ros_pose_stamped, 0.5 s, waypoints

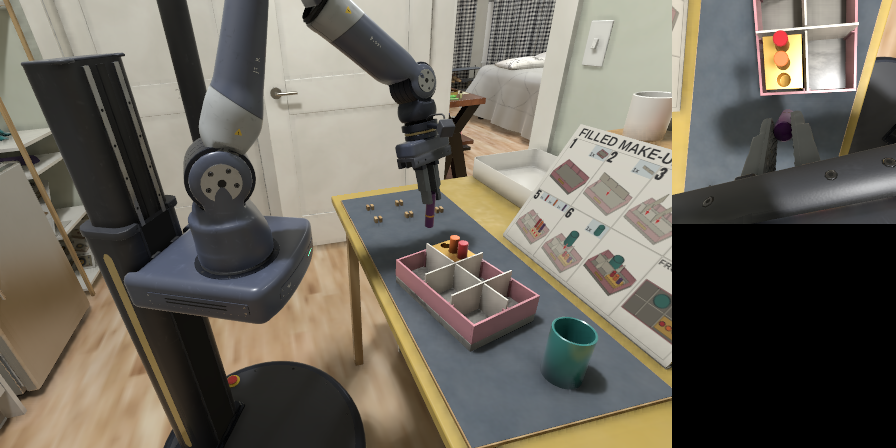R 421 186 952, 21 -16 -96, -60 -80 0, 17. Base. Camera 426 -532 1278, -25 84 -48, 97 25 -7
pose: {position: {x: 0.4215, y: 0.1860, z: 0.9521}, orientation: {x: 0.941, y: -0.311, z: 0.127, w: 0.043}}
gripper: {position: 0.0174}
base: {forward: 0.0000, left: 0.0000, turn_left: 0.000}

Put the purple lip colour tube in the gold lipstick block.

pose: {position: {x: 0.4576, y: 0.1511, z: 0.9375}, orientation: {x: 0.901, y: -0.413, z: 0.122, w: 0.060}}
gripper: {position: 0.0000}
base: {forward: 0.0000, left: -0.0001, turn_left: 0.000}
